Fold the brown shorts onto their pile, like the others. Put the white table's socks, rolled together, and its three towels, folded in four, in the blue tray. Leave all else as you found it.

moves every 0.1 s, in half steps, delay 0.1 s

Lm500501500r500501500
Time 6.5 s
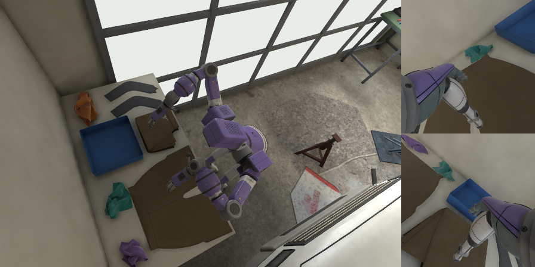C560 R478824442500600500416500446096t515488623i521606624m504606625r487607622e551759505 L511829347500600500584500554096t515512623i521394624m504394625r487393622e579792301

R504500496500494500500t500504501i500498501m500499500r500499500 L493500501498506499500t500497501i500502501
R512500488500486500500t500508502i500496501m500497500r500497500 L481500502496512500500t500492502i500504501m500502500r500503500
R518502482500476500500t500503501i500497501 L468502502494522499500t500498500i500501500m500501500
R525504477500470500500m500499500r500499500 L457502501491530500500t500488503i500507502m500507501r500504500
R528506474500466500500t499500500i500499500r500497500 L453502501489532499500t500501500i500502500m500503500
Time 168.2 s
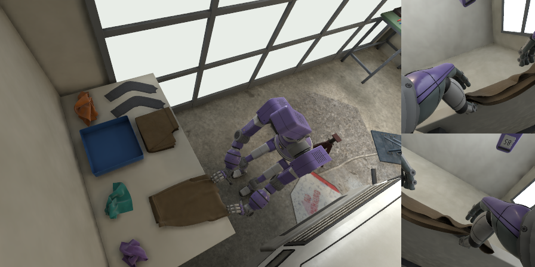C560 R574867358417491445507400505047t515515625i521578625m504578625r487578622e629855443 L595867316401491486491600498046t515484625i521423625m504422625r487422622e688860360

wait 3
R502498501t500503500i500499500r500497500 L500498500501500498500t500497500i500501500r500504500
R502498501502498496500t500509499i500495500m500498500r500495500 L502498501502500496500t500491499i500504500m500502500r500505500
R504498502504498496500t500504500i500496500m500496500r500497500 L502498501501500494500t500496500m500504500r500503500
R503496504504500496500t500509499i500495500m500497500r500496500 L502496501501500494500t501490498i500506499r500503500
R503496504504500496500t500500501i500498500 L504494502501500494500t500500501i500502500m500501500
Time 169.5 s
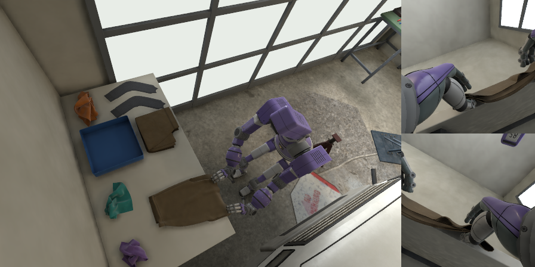C560 R575865359418500443500400500026t515527625i521566625m504570625r487567622e630856450 L596865316401501486501600500026t516473624i521433625m504432625r487433622e694861364

R502498501503500495500t500503500i500497500m500496500 L502498501501498494500t499499500i500501500m500501500r500503500
R502498501503500495500t500505500i500495500m500496500r500495500 L504498502501498494500t499497500i500504500m500505500r500505500
R502498501503500495500m500496500 L504498502500500496500m500505500
R502498501504500496500t500505500i500495500m500496500r500495500 L502498501500500496500t500496500i500504500m500505500r500505500
R502498501m500496500 L500498500502500496500t500496500i500504500m500505500
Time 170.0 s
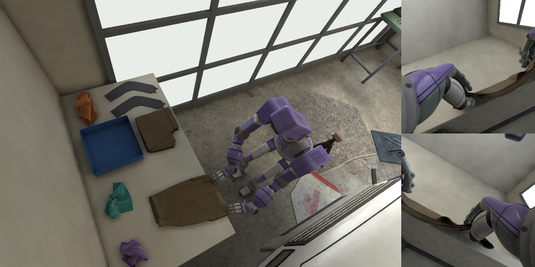C560 R576865359418505443496400497015t515532625i521561626m504564625r487561622e631857453 L597865316401506485506600501017t515469624i521438625m504437625r487439622e696861365

R501498503502500496500t500505500i500495500m500496500r500495500 L502498501502500496500t500496500i500504500m500505500r500504499
R500498500502500496500m500496500 Lt500496500i500504500m500505500
R500500500m500496501 L500500500499500497500t500496500i500504500r500502500
Rt500507497i500495498m500499499r500497500 Lt501494498i500503499m500502499r500504500
Rt501519493i499488496m500495498r500495500 Lt502480493i500511496m500506497r500505500
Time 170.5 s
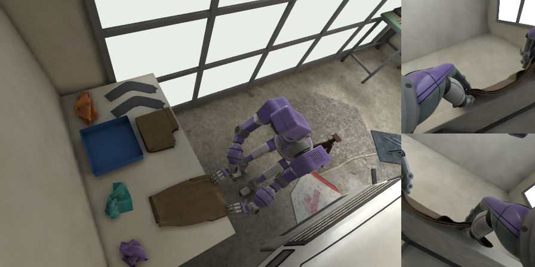C560 R576865359418508443493400495005t516537625i521556626m504558626r487556622e631857455 L597865316401509485509600501005t515464624i521444625m504444625r487444622e698861365

Rt502523491i499486495m500494497 Lt504471486i499517493m500509496
Rt503530485i498481491m500492496 Lt504469484i499518492m500510495
Rt504534483i498479490m501491496 Lt504469484i499519491m500511495r500502500
Rt504534482i496479490 L500500500t504469483m501511495
Lt503468483m501512495
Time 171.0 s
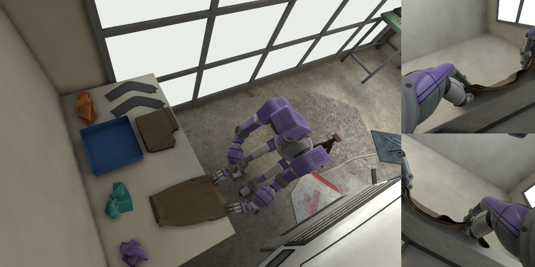C560 R576865359418508443493400495000t515540624i524554626m504557625r487551622e631857455 L597865316401509485509600501000t517460623i525445625m503444625r487449622e698861365

R500500500m500490496r500499500 Lr500501500
Rt506533482i498478490 Li492518492r500501500
Ri498478489
Ri498477489 Lr500501500
Lm502510496r500501500
Le487498513
Lt503471484m501510495r500501500e471496528
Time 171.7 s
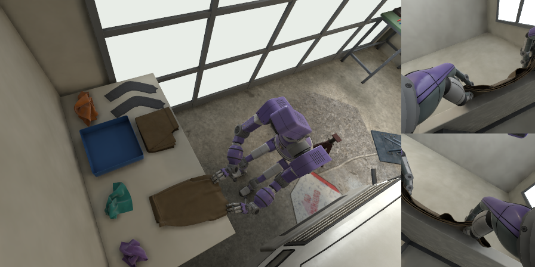C560 R576865359418508443493400495000t514541624i522554626m504557625r487550622e631857455 L597865316401509485509600501000t517457622i529447625m504447625r487451622e698861365

Lt503470484e460496536
Le458494535
R498496499502500496500 L498496499502500496500i490518492m501510495e467494531
R496482498504500491500 L496482498504500491500r500501500e489496526
R492468498508502484500 L496468496508502484500i491519491m501511495e514500521
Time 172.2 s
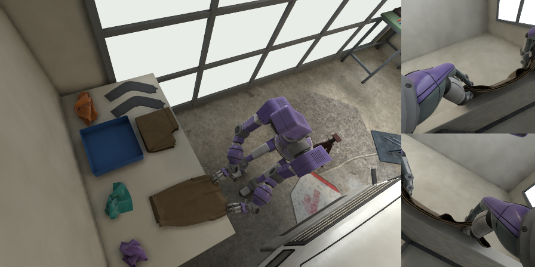C560 R575864359418511444490401494000t514541624i522554626m504557625r487550622e631857456 L596864316402512485511599503000t516456622i528446626m503447625r487452622e689860375

R488452496512502477500 L492454494512502475500i492520491e533504510
R485444495514502471500 L488444492514500471500i494522490e543504494
R485442495515500470500 L485442490515498470500t506471484i497524489e551506469
R483444494515500470500 L483446489515500470500t506470484e556506441
R481448493514500471500 L483450489514500471500
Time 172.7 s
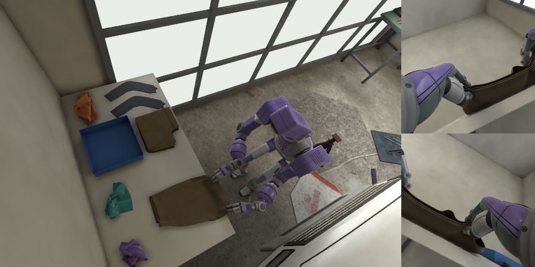C560 R572853358423535447469406483000t514541624i522554626m504556625r487550622e636858460 L593853314407535489533593513000t515456622i523444626m502448625r487452622e697861373

R480452490512500475500 L482452491512500475500r500501500e531496424
R476454490513500473500 L478452491512500475500e489496450
R472450489514500471500 L472448489513500473500e445498480
R471454486515498470500 L470454483515498470500e417496492
R469456482516498468500 L469456480518498469500
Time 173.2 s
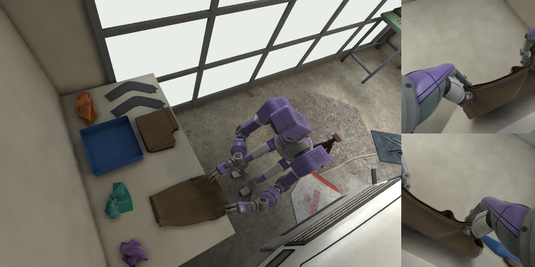C560 R566841355435559453447420473000t514541624i522554626m504556625r487550622e633857454 L588841312418557495555581523000t515455623i524444626m502448625r487453622e699861358

R467456481517500466500e417458455 L466458479517498466500
R467460481516500468500e416450458 L465460480516500468500e418474449
R471468486514500476500e432454466 L471468486512500475500e443474443
R478476489511500483500t506534482e455466473 L479476488509498482500e467478450
R489488495505500489500 L490488493
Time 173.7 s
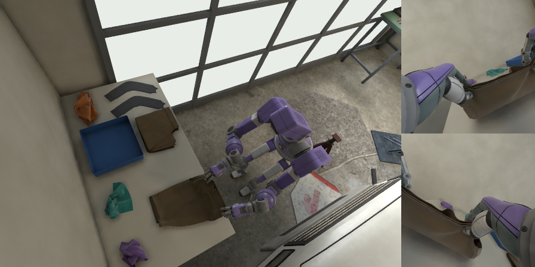C560 R559832351453579462429440463000t514541624i522554626m504556625r487550622e613846444 L580832308436577503573560533000t515455623i524444626m502448625r487453622e677856349

R496494498 L496494498502500496500
hold
hold
hold
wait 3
B502500500
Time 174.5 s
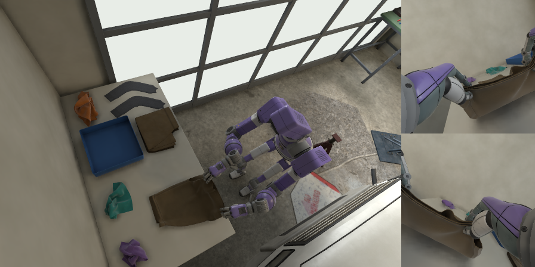C560 R558831351456581463427443463000t514541624i522554626m504556625r487550622e610844442 L580831307438578504574557534000t515456623i524444626m502448625r487453622e675854346

B511501500
B525503500
B540505501
B551506501
B559507501
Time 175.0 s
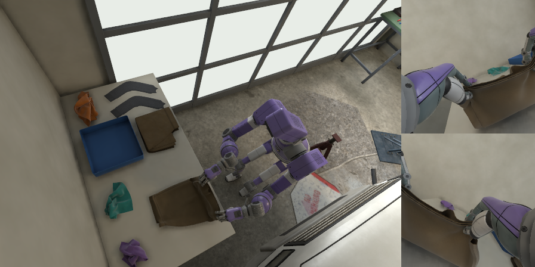C560 R546831342455581463427443463000t514541624i522554626m504556625r487550622e598844434 L568831299438578504574557534000t515455623i524444626m502448625r487453622e663854337

B561508500
B560508501
B555507501
B544505501
B531503500
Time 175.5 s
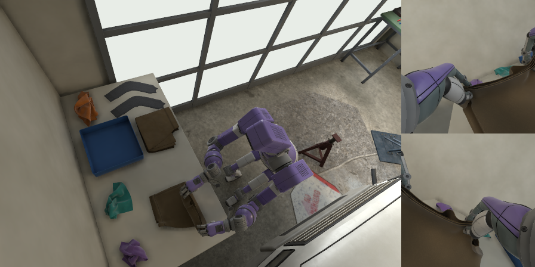C560 R523831326456582463427443462000t514541624i522554626m504556625r487550622e577844420 L544832283438578504574557535000t515455623i524444626m502448625r487453622e642854324

B516502500
hold
hold
hold
hold
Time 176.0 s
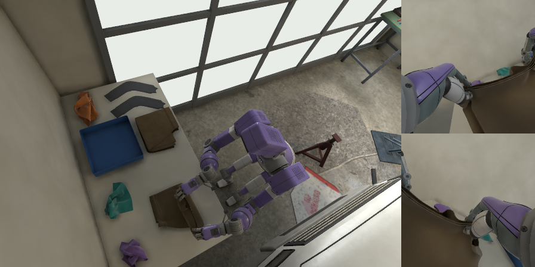C560 R518831324456581462427443462000t514541624i522554626m504556625r487550622e570844415 L540831281438578504574557535000t515455623i524444626m502448625r487453622e635854319

hold
hold
hold
hold
R493502501504500493500e481486502 L492502503504500493500e496492480
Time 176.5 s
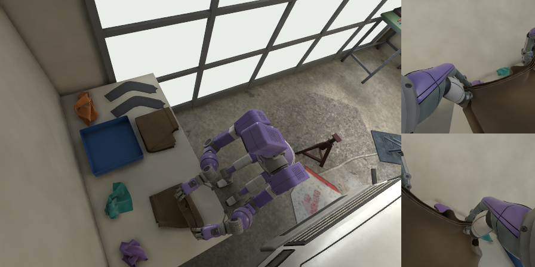C560 R518831323456581462427443462000t514541624i522554626m504556625r487550622e570844415 L540831280438578504574557535000t515455623i524444626m502448625r487453622e635854319

R483506503508500484500e463470502 L483504503508500484500e492484462
R473510505512500475500e460464496 L473508505512500477500e481474448
R471514504514500471500e468466484 L469514505514500471500e473466446
R470516503515500470500 L470518503515500470500e468462446
R470518501516500468500 L470518501515500470500e466458452
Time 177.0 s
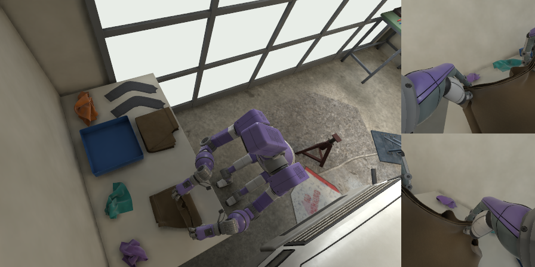C560 R513834324471591470418461458000t514541624i522554626m504556625r487550622e563838414 L534834282453587511583540539000t515456623i524444626m502448625r487453622e631849310

R471520499516498468500e469458478 L471520499515502470500e458458464
R470522497515498470500e464452482 L470520498515502470500e451456478
R469524496515500470500e469452476 L470524497516500468500
R471526495515502470500 L471526495513500469500
R471528490515500470500 L471530490513500469500t505470483
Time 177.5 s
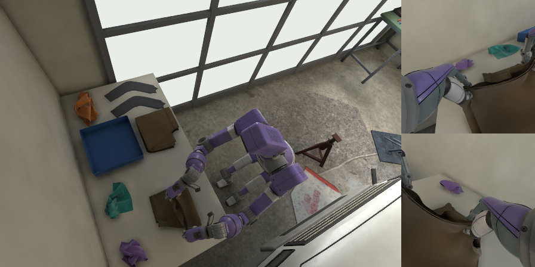C560 R506841324502599485411495455000t514541624i522554626m504556625r487550622e554825406 L527841282482595526591506542000t515456623i524444626m502448625r487453622e618836301

R472532489515500470500 L470532489515500470500e455444482
R472536489514500471500 L470536488514500471500e460438478
R472538489513500473500 L474538485513500473500e461438485
R475538488512500475500 L476538486512500475500
R478536487511500478500 L478536489511500478500
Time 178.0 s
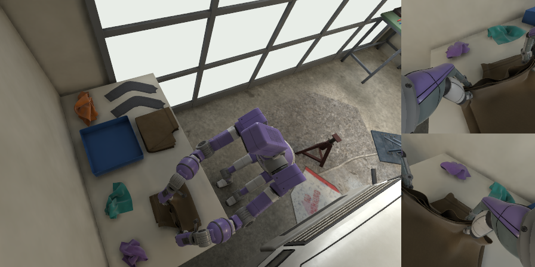C560 R500849322526597497413521455000t514541624i522554626m504556625r487550622e553815395 L521849279505593537589479541000t515456623i524444626m502448625r487453622e608823297

R481530488509500482500 L483528489506498483500
R486522493508500488500 L488522492504498487500
R494512499 L496512496
L498506499501500498500
hold
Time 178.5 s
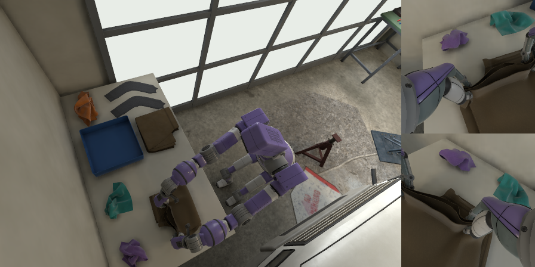C560 R498855320537593503417534457000t514541624i522554626m504556625r487550622e555795380 L519855277516589542585466539000t515456623i524444626m502448625r487453622e599808298

hold
hold
hold
hold
hold
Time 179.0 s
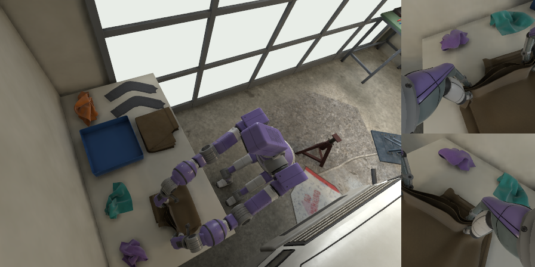C560 R497855320536593503416534457000t514541624i522554626m504556625r487550622e555796380 L518855277516589542586467540000t515456623i524444626m502448625r487453622e599808298

hold
hold
hold
hold
hold
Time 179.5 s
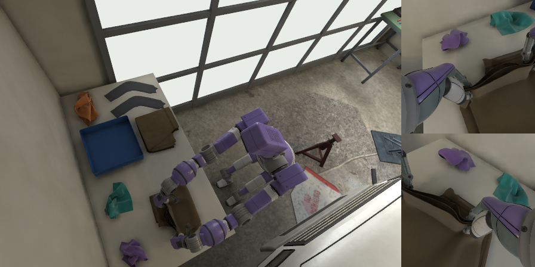C560 R497855320536593503416534457000t514541624i522554626m504556625r487550622e555796380 L518855277515589542586467540000t515456623i524444626m502448625r487453622e599808298

R497502501499502502500t505532483i497479490 L500500500499500502500t504471485i495523490r500499500
R497504501498502504500t503521491i498487494m500495498r500503500 L500502500497500505500t503482492i496515494m502505497r500496500
R496506500496500507500t502502498i499499498m500501500r500508500e487532527 L498504499496500507500t501500499i497503497m501497499r500493499
R494504499496500509500t501495501i499502500m500501501e487528531 L495504497496500509500t500506501i498501499m502497500r500492500
R494504499496500512500t501490501i499507500m500506501r500509500 L492502498493502510500t500513501i498496498m502491500r501492500
